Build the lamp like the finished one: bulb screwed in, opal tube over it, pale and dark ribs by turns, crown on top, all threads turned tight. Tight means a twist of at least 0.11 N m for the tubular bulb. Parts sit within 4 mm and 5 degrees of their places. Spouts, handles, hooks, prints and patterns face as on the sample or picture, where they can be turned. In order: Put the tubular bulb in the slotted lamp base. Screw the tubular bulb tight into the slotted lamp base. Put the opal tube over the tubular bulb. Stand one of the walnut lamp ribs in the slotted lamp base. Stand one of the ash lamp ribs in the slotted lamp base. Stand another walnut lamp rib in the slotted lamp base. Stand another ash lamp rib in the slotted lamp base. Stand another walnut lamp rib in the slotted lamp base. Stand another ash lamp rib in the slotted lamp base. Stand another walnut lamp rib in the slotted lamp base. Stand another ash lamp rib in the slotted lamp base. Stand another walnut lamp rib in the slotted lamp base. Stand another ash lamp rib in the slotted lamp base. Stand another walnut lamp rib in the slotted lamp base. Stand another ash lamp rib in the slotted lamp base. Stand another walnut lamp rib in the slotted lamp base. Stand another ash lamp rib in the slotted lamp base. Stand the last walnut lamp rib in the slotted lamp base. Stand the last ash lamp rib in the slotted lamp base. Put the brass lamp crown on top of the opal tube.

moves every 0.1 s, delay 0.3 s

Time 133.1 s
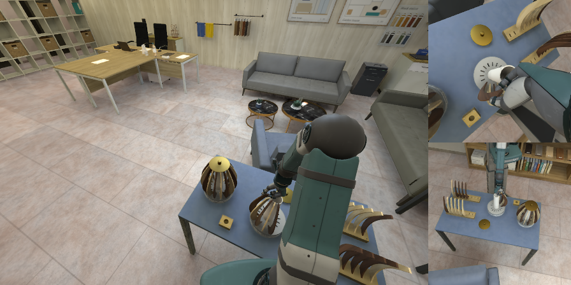C542 R568689362441580511578560485006t515531624i516563625m506541563e560554313

R511483498500504500500t500497500i500502500m500501505
R518475496500508500500i499502500m500501507
R529470493500515500500m500502507
R538470490500521500500m500502505
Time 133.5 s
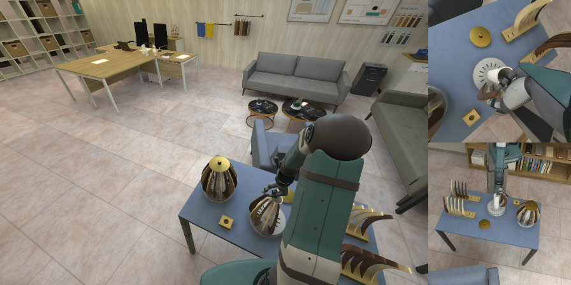C542 R569685362441580513578560483012t515526624i516567625m506541564e560553311

R546476489500527500500m500501504
R551484489500532500500
R556493488500536500500m500501502
R560498487500539500500
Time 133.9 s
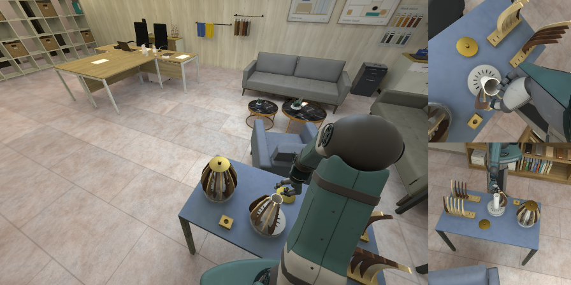C542 R583673359446580527572560465015t515525624i515569625m506543571e562547302

R563502488500540500500
R564506489500540500500
R565512492500539500500
R565518496500538500500
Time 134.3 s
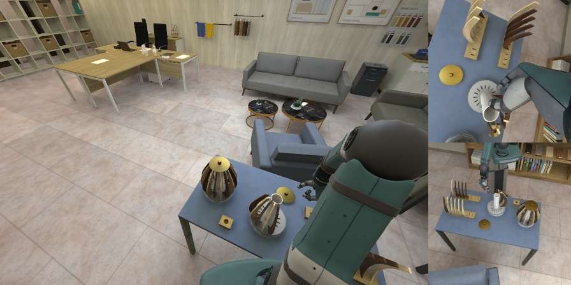C542 R607670355467580550544560433016t515525624i515569625m506543574e569547297

R565525500500536500500
R564531504500533500500
R557535507500528500500
R548535509501522499500
